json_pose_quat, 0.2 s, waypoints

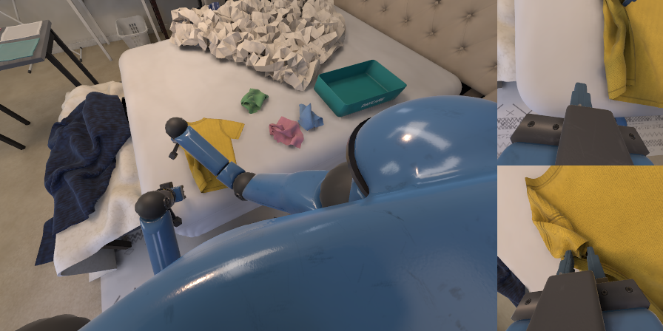R 634 14 35, 37 -2 -93, -56 -80 -21, 28. L 418 124 56, 49 -10 -87, -21 -98 0, 0. Base. Camera 88 -29 691, 42 -22 -88, -45 -89 0
{"right": {"position": [0.634, 0.014, 0.035], "rotation": [0.053, -0.931, 0.313, -0.183], "gripper": 0.028}, "left": {"position": [0.418, 0.124, 0.056], "rotation": [0.026, 0.961, -0.100, 0.257], "gripper": 0.000}, "base": [0.000, 0.000, 0.000]}

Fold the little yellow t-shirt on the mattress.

{"right": {"position": [0.634, 0.011, 0.049], "gripper": 0.030}}
